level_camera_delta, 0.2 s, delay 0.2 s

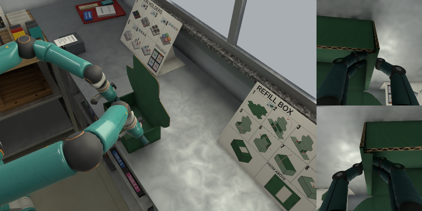R -61 906 686, 31 93 20, -53 0 85, 5, tips 0 -13 145, 12 10 145, -12 9 146. L -184 905 881, 30 93 20, -53 -1 85, 5, tips 0 10 143, 12 -12 145, -12 -12 146. Base. Camera 948, 0 72 70, 100 0 0

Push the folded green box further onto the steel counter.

R502502500500500500507t500495500i500505500m500504500 L500500500500500500507t500505500i500496500m500496500 B500500500
